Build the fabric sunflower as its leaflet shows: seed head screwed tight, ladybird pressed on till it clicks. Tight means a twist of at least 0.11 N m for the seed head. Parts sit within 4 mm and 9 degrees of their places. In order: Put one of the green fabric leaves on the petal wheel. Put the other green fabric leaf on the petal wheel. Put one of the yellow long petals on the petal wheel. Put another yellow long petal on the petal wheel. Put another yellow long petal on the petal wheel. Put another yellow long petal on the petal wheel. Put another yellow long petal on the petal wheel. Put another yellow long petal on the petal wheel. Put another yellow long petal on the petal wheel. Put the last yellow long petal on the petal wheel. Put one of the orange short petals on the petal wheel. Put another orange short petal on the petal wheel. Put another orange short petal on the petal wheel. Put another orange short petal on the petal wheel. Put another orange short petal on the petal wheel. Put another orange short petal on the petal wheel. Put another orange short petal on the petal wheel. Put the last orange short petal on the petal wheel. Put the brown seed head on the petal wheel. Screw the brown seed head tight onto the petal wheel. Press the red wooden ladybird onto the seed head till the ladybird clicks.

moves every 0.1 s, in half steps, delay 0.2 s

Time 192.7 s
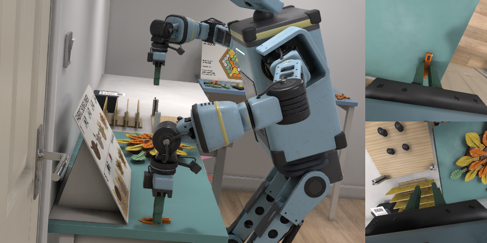C513 R482598833500600500507500400029e536545889 L499647601500600500510500400011e570562607

L500460500500504500500
L500434513499520502500
L501416536498546499500
L499426565498568499500
L499456590500576500500
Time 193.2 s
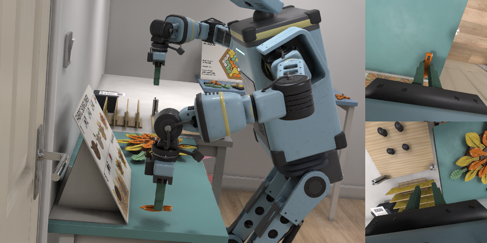C513 R482598833500600500507500400029e536545889 L499637603499600500498500400011e573559606

L500482601501580498500
L498494602501582498500
L496498600500584500500
L498500596500586500500
L501502593500586500500e466514508
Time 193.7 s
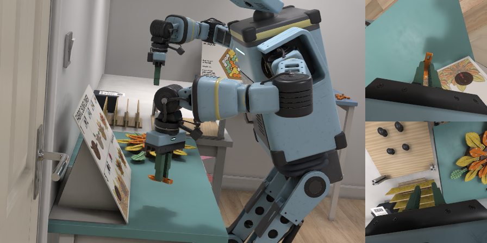C513 R482598833500600500507500400029e536545889 L499628631500600500425500434011e571559606

L499502592500586500500e459514510
L498500590500586500500
L498500588500586500500
L498500588500584500500
L498502588500586500500
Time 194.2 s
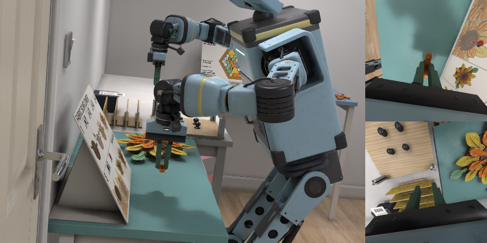C513 R482598833500600500507500400029e536545889 L498628656500600500401500511011e560564609

L499502586500586500500
L499500586500586500500e441518531
L498500588499586502500e437514536
L498500588499586502500
L500500589500586500500
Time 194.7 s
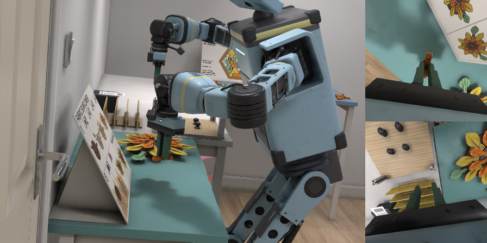C513 R482598833499600500507500400029e536545889 L498628680500600500441500581011e544570618

L499500590500586500500
L499500592500586500500
L498500596500584500500
L497500598500584500500
L498500601500584500500e434500579
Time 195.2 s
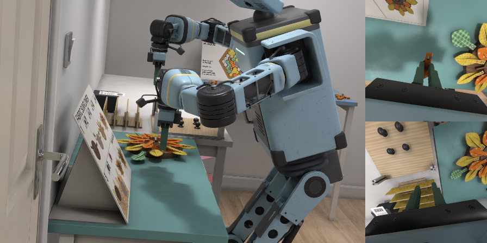C513 R482598833500600500507500400029e536545889 L497628705500600500519500598011e525574633

L499500605500580500500e437496589
L497500611500578500500
L497502611502570501500
L499510605502554501500
L499516584502534501500
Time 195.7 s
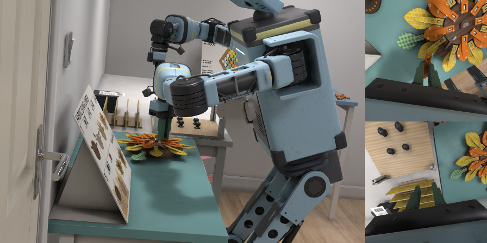C513 R482598833499600500507500400029e536545889 L497628732501600499577500563011e511574653

L499524552502516501500
L499524523
L499512508
hold
hold
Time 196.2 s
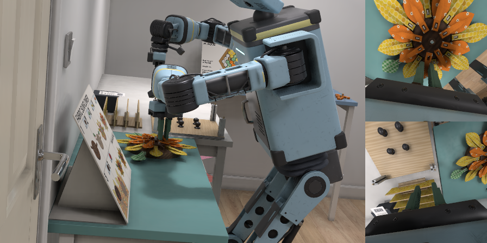C513 R482598833500600500507500400029e536545889 L496633748500600500589500545011e506577671

hold
L501500498
hold
L500500500498500499500
L500500500
hold
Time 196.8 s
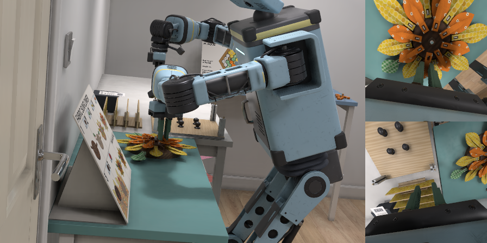C513 R482598833500600500507500400029e536545889 L496633748500600500589500545011e506577671

L500502500
L501506498
L501510496
L501512496
L501512498
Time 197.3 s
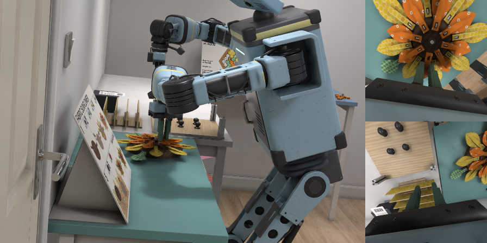C513 R482598833500600500507500400029e536545889 L497634747500600500589500545011e506577671

L498512499
L498510499
L500510500
L500512500
L501512498
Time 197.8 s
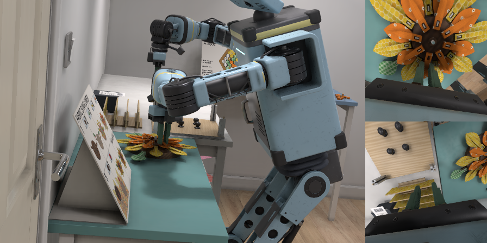C513 R482598833500600500507500400029e536545889 L497637747500600500589500545011e506579670

L501508498
hold
hold
L500500500500500500500
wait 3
L500500500500500500517
hold
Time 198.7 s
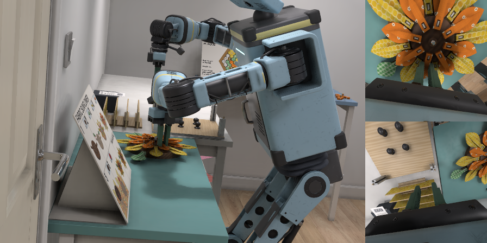C513 R482598833500600500507500400029e536545889 L497638747500600500589500545011e507579670

hold
L500500500
L496494499500498500500
L489476494500494500500
L480464489500478500500
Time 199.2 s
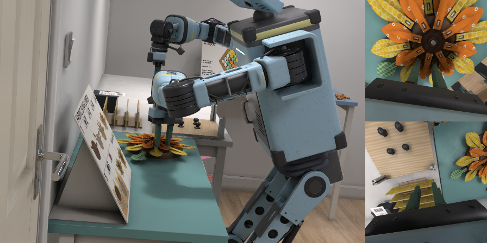C513 R482598833500600500507500400029e536545889 L497638747500600500589500545028e507579670

L473470485500446500500
L470482484500420500500
L472488484500412500500
L472492484500410500500
L473496487500410500500
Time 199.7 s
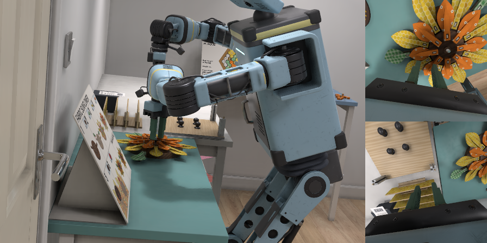C513 R482598833500600500507500400029e536545889 L489631743500600500553500585028e507578668

L475498487500410500500
L475498487500410500500
L477498488500410500500
L477500488500410500500
L478500489500410500500
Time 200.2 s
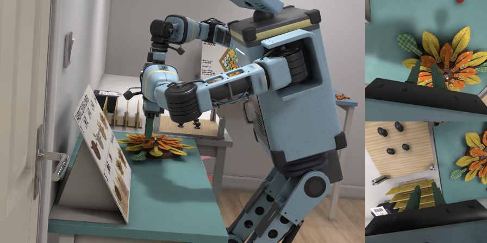C513 R482598833500600500507500400029e536545889 L482630740500600500470500595028e509582667

L478500489500410500500
L478500491500410500500
L478500489500410500500
L477500488500410500500
L477500488501410498500e503508503
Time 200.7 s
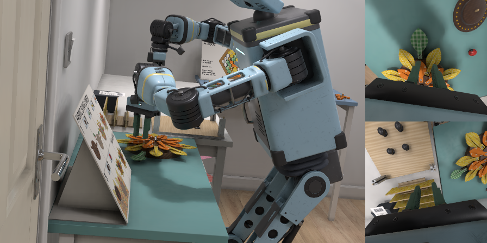C513 R482598833500600500507500400029e536545889 L476630737500600500408500539028e510587668

L478500489500410500500e500498500
L477500488500410500500e497490497
L477500488500410500500e498498499
L475500487500408500500e503508505
L475500487500410500500
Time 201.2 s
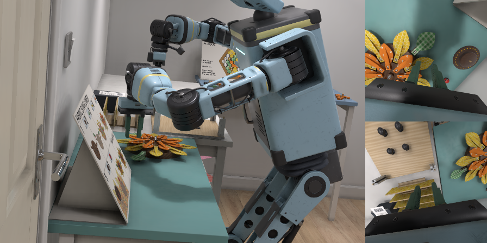C513 R482598833500600500507500400029e536545889 L470630733500600500410500455028e510587668

L473498487500410500500
L475502485501410498500e500504506
L472500484500410500500e494490500
L459500478500418500500e492488504
L439500469500440500500
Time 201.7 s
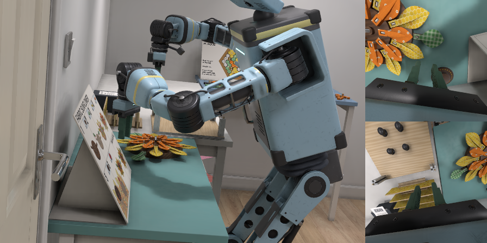C513 R482598833500600500507500400029e536545889 L462630729500600500476500403028e510588670

L420504461502464501500
L413512456502484501500
L423524460499496502500
L449530475
L476530490
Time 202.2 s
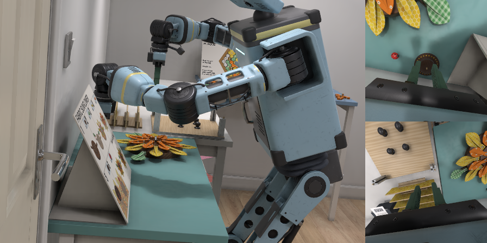C513 R482598833500600500507500400029e536545889 L444632720501600500508500400028e507584674

L491518497
hold
L500500500
hold
hold
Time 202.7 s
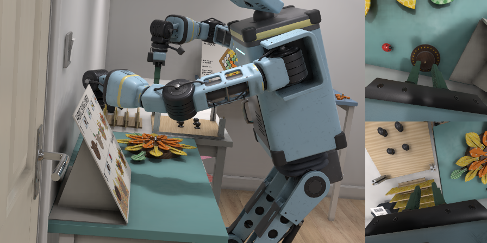C513 R482598833500600500507500400029e536545889 L439637717500600500508500400028e506582678

L500500500500500500540
L500500500500500500540
L500500500500500500540
hold
hold
hold
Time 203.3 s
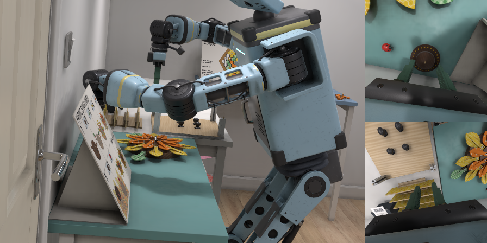C513 R482598833500600500507500400029e536545889 L439637717500600500508500400070e506582678

L499504502
L497516503
L497526503
L499530502
L500528500
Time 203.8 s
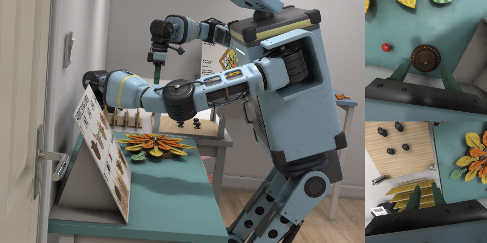C513 R482598833500600500507500400029e536545889 L439639718500600500508500400074e506582679

L500524500
L500518500
hold
hold
hold
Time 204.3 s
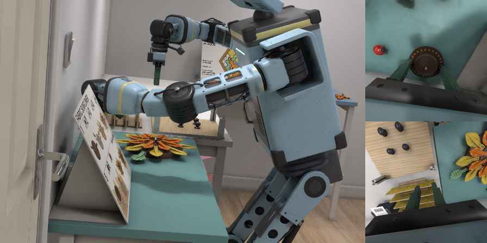C513 R482598833500600500507500400029e536545889 L439646718500600500508500400074e507585682

L498500499500500500471
hold
hold
hold
L500498500
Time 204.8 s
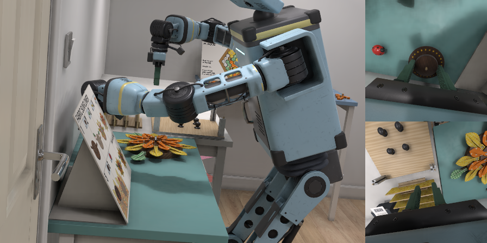C513 R482598833500600500507500400029e536545889 L439646718500600500507500400055e507585682

L502480501
L502454501
L513426511e493478477
L532412525
L557430544501488498500
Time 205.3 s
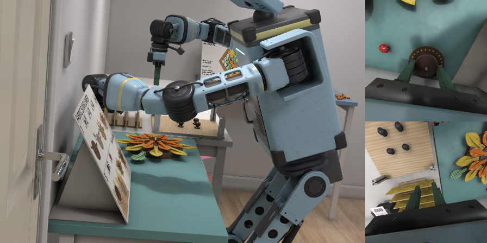C513 R482598833500600500507500400029e536545889 L440637719499600500508500400054e506582679

L578462562501472498500
L586486571501452498500
L586496571501434498500
L581502567501424498500
L578504564499422497500e520542536
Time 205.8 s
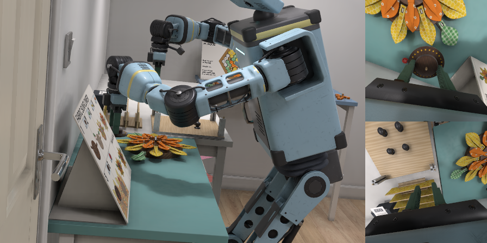C513 R482598833500600500507500400029e536545889 L457626733499600500534501406054e508586677

L578502564499422497500
L580502564501422498500e523538544
L578504564501430498500e518524535
L575508561500444500500e509512528
L558514547500466500500e503504516
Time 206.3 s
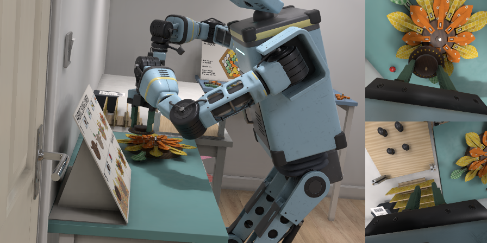C513 R482598833499600500507500400029e536545889 L481626753500600500591500458054e515599689

L537520529501486498500e499498504
L516516514e496496499
hold
hold
hold
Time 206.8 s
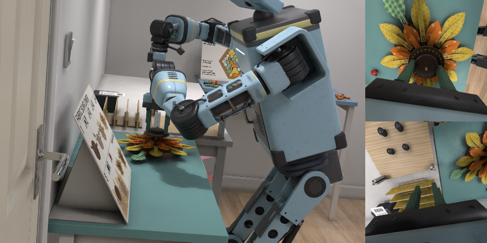C513 R482598833500600500507500400029e536545889 L490630760500600500596500473054e515599691

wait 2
L498504499
L496508499e496494494
L498510499e492490491
L497508501e492490491
L500508500e496494494
